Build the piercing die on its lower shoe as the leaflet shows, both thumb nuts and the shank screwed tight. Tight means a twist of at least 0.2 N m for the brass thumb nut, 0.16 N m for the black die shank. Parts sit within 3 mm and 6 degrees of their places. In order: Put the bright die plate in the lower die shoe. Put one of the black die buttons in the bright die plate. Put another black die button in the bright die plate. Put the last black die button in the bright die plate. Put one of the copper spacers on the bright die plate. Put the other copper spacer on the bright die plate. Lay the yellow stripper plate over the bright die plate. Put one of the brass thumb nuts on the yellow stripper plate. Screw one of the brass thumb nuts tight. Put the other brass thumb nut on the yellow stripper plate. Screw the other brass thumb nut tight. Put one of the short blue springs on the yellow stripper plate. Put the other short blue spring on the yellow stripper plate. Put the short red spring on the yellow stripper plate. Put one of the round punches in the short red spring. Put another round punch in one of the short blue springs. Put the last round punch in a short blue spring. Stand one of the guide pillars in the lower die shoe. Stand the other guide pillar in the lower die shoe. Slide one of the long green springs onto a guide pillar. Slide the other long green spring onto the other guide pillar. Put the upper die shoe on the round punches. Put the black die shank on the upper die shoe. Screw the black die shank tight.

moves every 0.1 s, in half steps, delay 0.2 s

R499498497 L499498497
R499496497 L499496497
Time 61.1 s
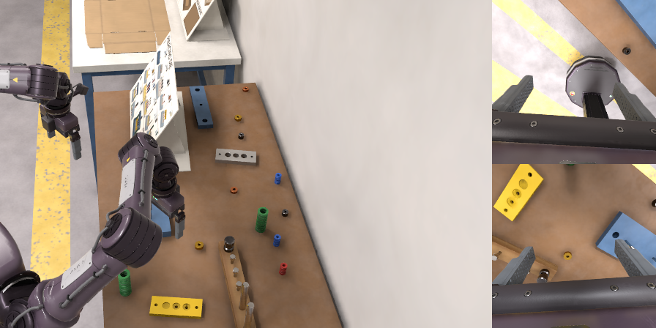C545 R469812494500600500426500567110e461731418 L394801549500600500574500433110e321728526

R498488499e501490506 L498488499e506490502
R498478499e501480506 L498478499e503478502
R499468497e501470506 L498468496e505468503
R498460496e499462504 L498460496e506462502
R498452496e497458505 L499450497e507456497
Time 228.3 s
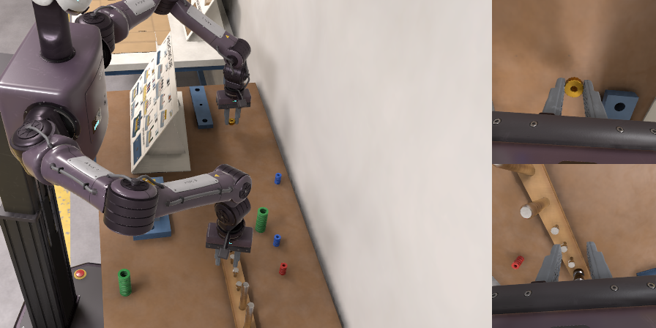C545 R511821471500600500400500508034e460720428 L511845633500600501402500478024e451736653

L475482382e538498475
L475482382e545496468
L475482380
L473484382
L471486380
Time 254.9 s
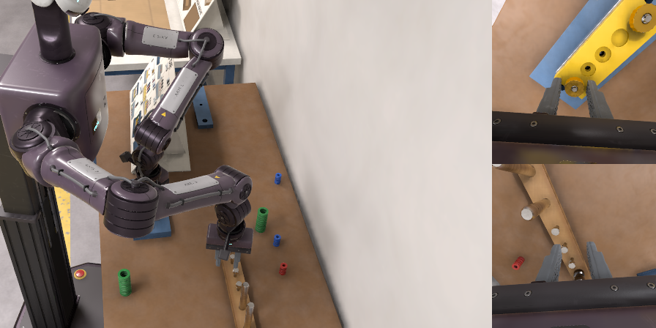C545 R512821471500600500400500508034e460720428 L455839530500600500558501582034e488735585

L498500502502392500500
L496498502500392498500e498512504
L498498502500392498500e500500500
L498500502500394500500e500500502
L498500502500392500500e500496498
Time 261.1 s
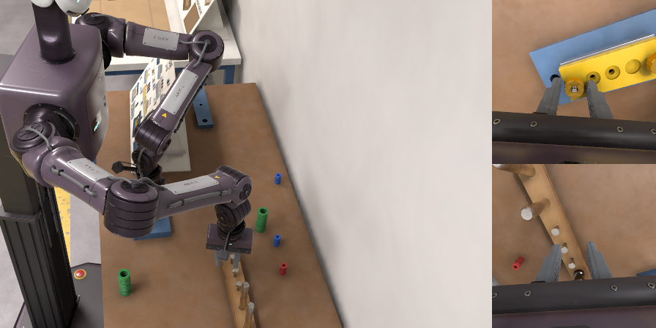C545 R512821471500600500400500508034e460720428 L455839530500600500510500600034e488739587

L498498502500392500500e500494498
L498498500500392500500e500494498
L496500502500392500500e500498500
L498500502500400500500
L498498502500438500500
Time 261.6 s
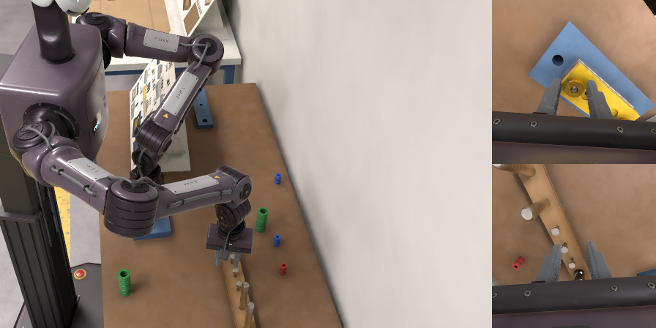C545 R512821471500600500400500508034e460720428 L455839530500600500419500558034e488742588

hold
L498500502500498500500
hold
L498500502500502500466
L498498502500504500500
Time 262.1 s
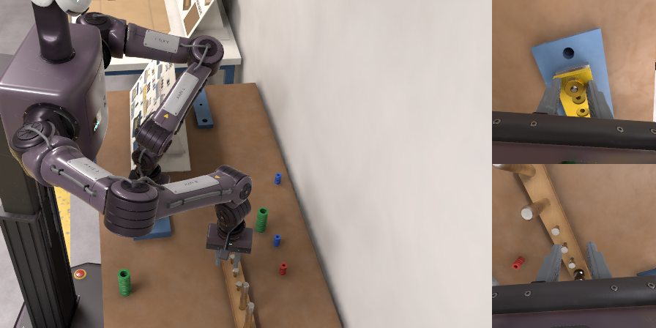C545 R512821471500600500400500508034e460720428 L455839530500600500401500514034e487743589

L498498502500514500500
L498498502500552500500e501482492
L498500502500590500500
L498500502500606500500
L498500502498608500500e501466488
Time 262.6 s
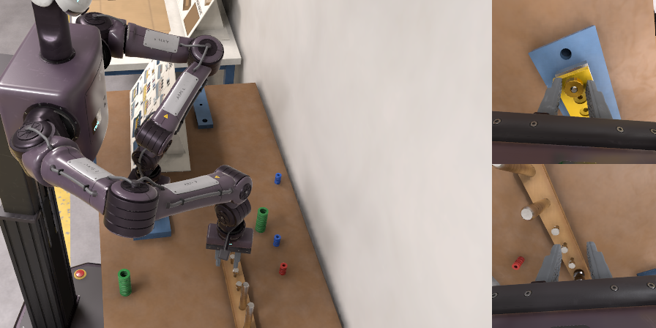C545 R512821471500600500400500508034e460720428 L455839530500600501405500533026e488742588

L498500502498608500500
L498500502500608500500
L498500502500608498500
L498500502500610498500e499464484
L498500502500610500500
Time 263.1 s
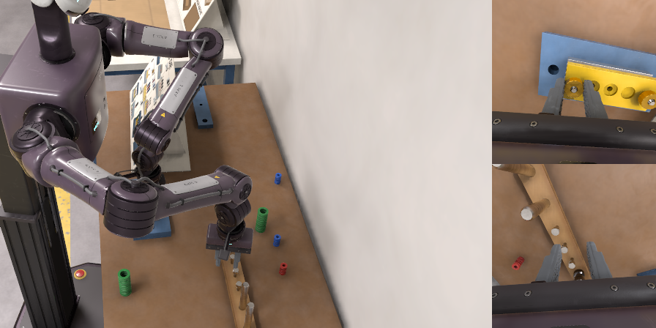C545 R512821471500600500400500508034e460720428 L455839530500600500479500598025e488733584

L498500502500608500500
L498500502500608500500
L498500502500610500500e492464479
L498500502500608500500
L498500502500608500500
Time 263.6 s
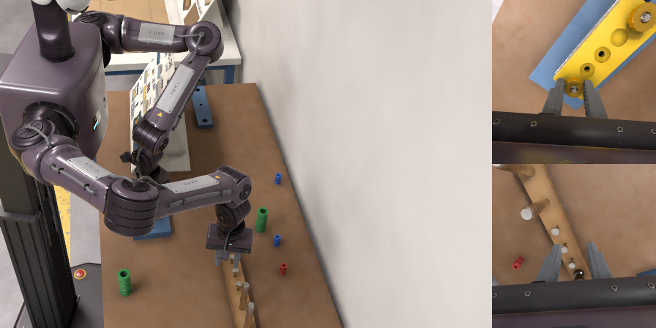C545 R512821471500600500400500508034e460719428 L455840530500600500575500566025e487725578

L498500502498608500500e488464477
L496500502500610500500
L496500502500610500500e495490490
L498500502500602500500e502504504
L498500502500562500500
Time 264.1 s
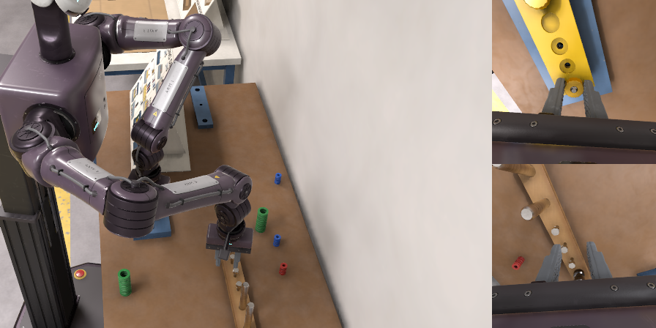C545 R512821471500600500400500508034e460720428 L455840530500600500595500468025e484715570

L498498502500520500500
hold
hold
L496498502500528500500e503500506
L496498502500550500500e505510510
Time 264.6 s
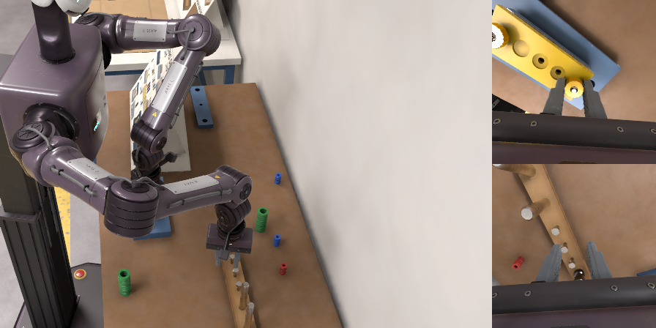C545 R512821471500600500400500508034e460720428 L455840530500600500569500428024e484715570

L496498502500536500500
hold
hold
L498498502500530500500
L498498502500552500500e500498502
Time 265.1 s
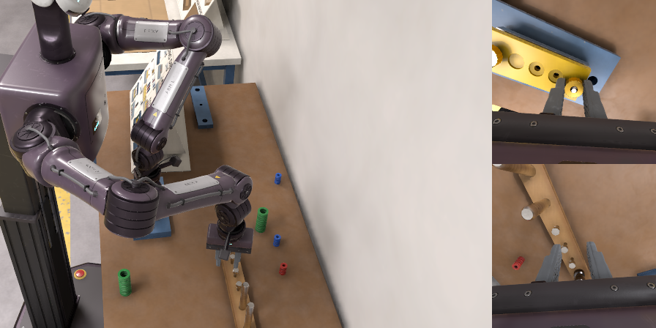C545 R512821471500600500400500508034e460720428 L455840530500600500550500414024e484716571

L498498502500538500500
hold
hold
hold
L498498502500528500500
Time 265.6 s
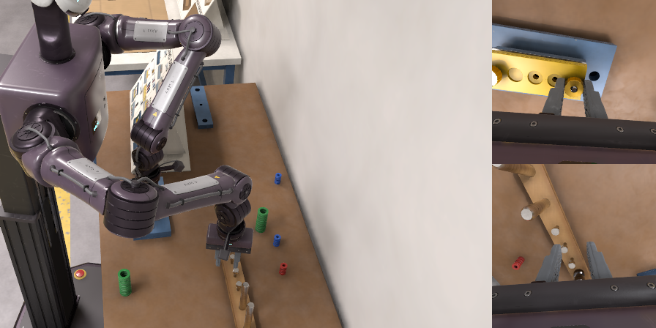C545 R512821471500600500400500508034e460720428 L455840530500600500527500404025e484715571

L498498502500550500500
L496500502500536500500
L498500502500514500500
hold
hold
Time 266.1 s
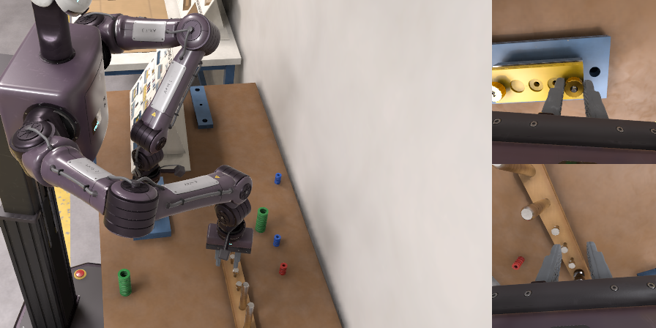C545 R512821471500600500400500508034e460720428 L455840530500600500504500400025e483714569

L498500502500500500510
L498500502500500500509
hold
hold
hold
L498498502
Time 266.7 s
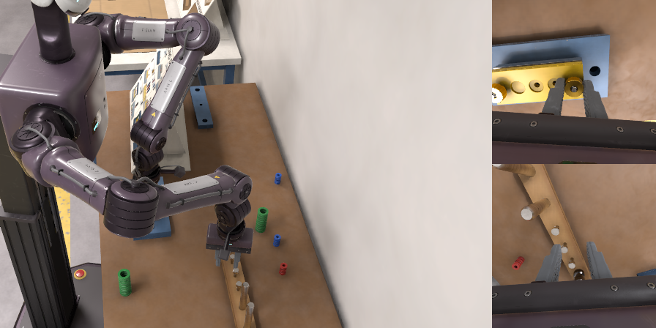C545 R512821471500600500400500508034e460720428 L455840530500600500503500400032e483713569

hold
L498498502500496500500
L498500502500484500500
L498500500500446500500
L498498502500408498500
L498498502500390498500
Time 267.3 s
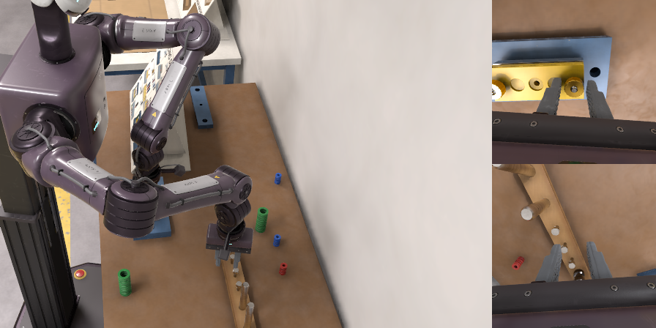C545 R512821471500600500400500508034e460720428 L455840530499600501514501401034e483714570

L498500502500386500500
L498500502500388500500
L498500502500396500500
L498500500500436498500
L498498502500478498500
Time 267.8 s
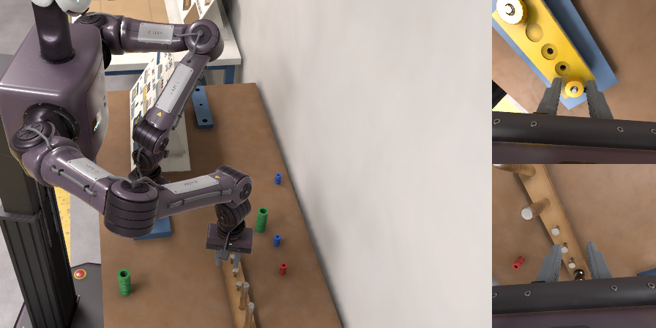C545 R512821471500600500400500508034e460720428 L455840530499600500592501462034e487723577

hold
L498500502
L498500502500502500466
L498500502500504500500
L498498502500512500500
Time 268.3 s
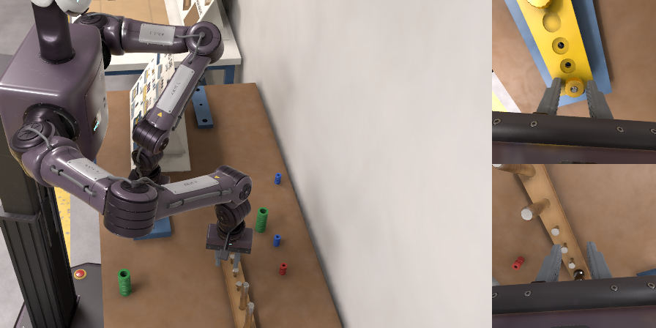C545 R512821471500600500400500508034e460720428 L455840530500600500598500480034e487726579

L498498502500534500500
L498500502500554500500
L496500500498564500500e495476486
L496498502498562500500
L498498502500538500500
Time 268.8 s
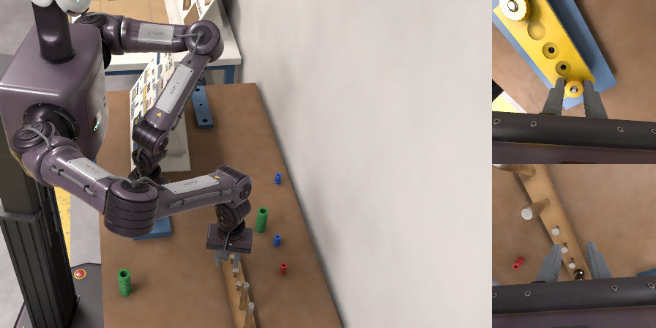C545 R512821471500600500400500508034e460720428 L455840530500600500588500452025e487724578

hold
hold
L498498502500528500500
L498498502500552500500
L498498502500536500500
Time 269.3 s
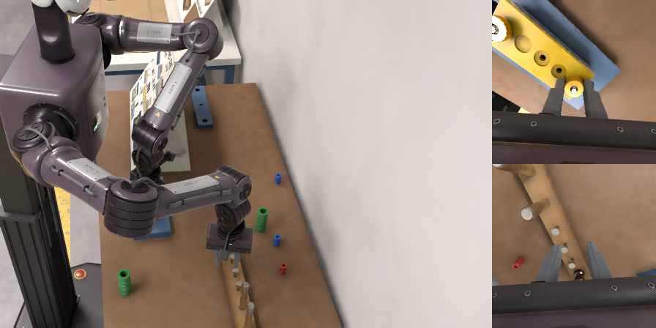C545 R512821471500600500400500508034e460720428 L455840530500600500568500427025e486720575

L498498502500512500500
hold
hold
L498500502500526500500
L498500502500548500500
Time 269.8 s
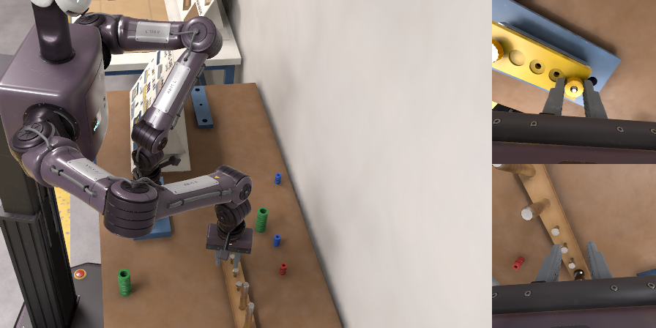C545 R512821471500600500400500508034e460720428 L455840530500600500555500416024e485719574

L498498502500534500500
L498498502500514500500
hold
hold
L498498502500528500500
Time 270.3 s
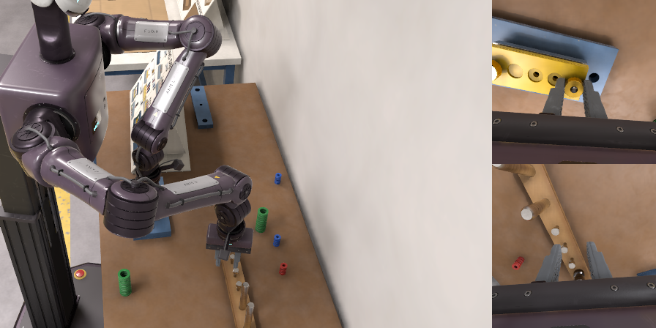C545 R512821471500600500400500508034e460720428 L455840530499600500534501406024e484717572

L498498502500552500500
L496498502498538500500
hold
L496500502500502500500
hold
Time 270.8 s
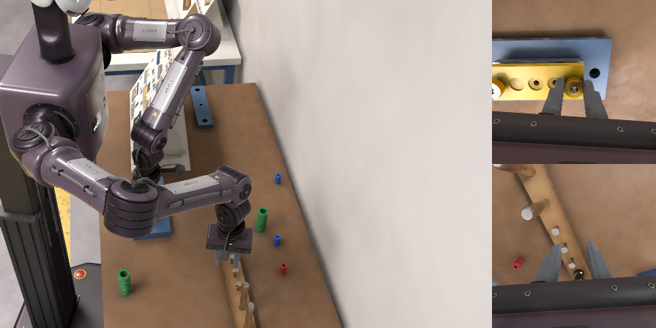C545 R512821471500600500400500508034e460720428 L455840530500600500510500401025e484715571

L498500502500500500511
hold
hold
hold
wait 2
L498494502
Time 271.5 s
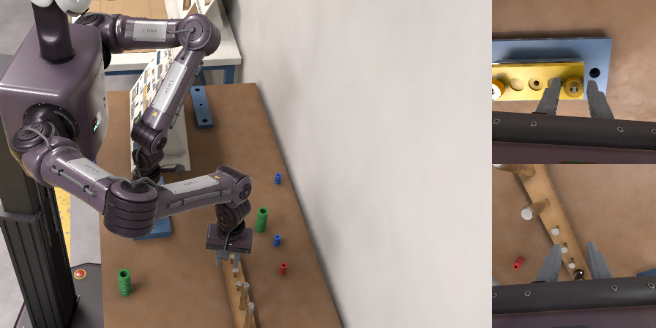C545 R512821471500600500400500508034e460720428 L455840530500600500510500400036e484715570

L496474502
L500454504500494500500
L519446510500464498500
L536444521500434498500
L544450526500418500500
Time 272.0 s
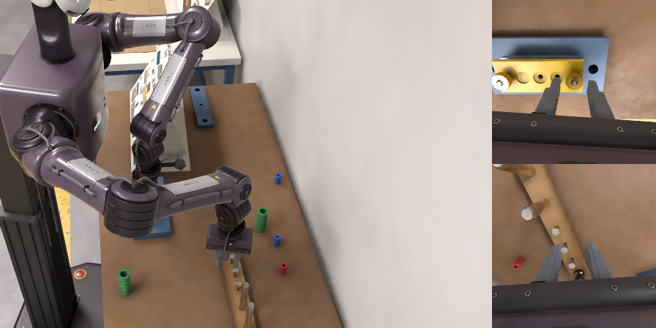C545 R511821471500600500400500508034e460720428 L457831530500600500522500402036e483709576

L549458528502414500500e498482562
L549462528502414498500e495484555
L546464526502412498500e495490555
L544464526502412500500
L546466526502414500500
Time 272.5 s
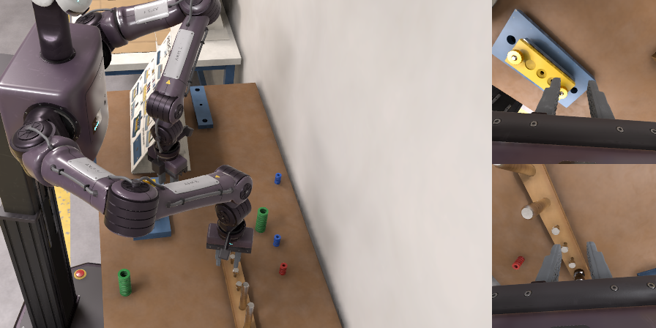C545 R512821471500600500400500508034e460720428 L469820537501600501582500442036e482704590

L546466526502414498500
L544466526502412500500
L544468526502412500500
L546468526502414500500e491498531
L546468526502414500500e490498527
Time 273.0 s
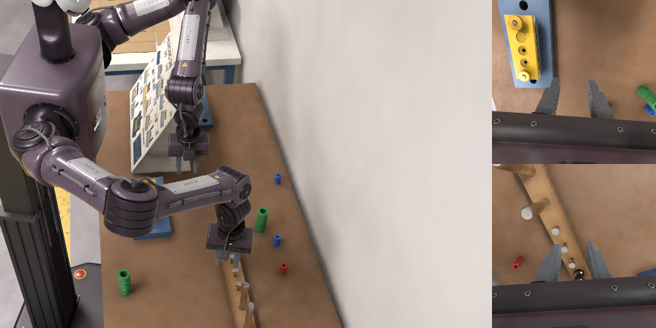C545 R512821471500600500400500508034e460720428 L482811544499600503597501523036e480703605

L544468526502414502500e492502527
L544468526502414502500
L546470526502412502500
L544470524502412502500
L544470524502414500500
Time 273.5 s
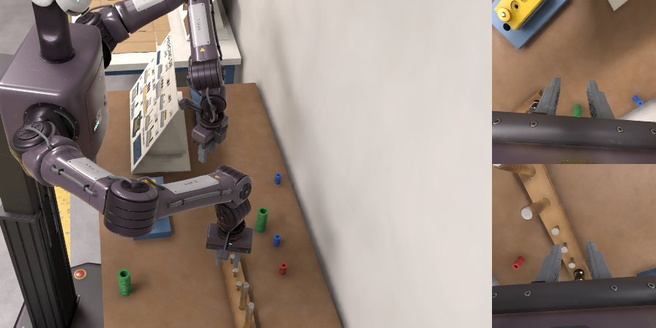C545 R512821471500600500400500508034e460720428 L497801552495600502539501592036e477704616

L544470524500414500500e489488511
L546470524500414502500e488482505
L546470524500414502500e495496507
L546472524500412502500e495496507
L546472524500412500500e494490503
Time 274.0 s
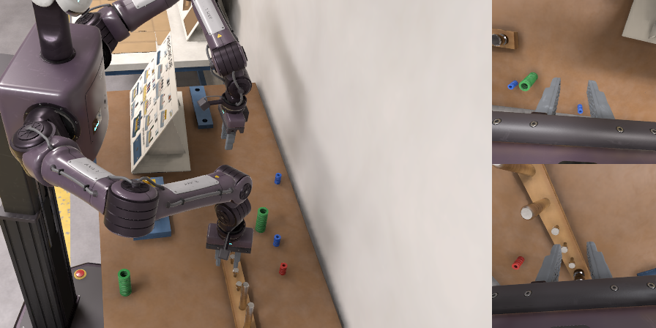C545 R511821471500600500400500508034e460720428 L510793558494600497458500591036e474703620

L548470524500414500500e498496502
L546470524498414500500e500500500
L546474524498412500500e498494496
L548474526498412500500e501496494
L548472524498414500500e505500492
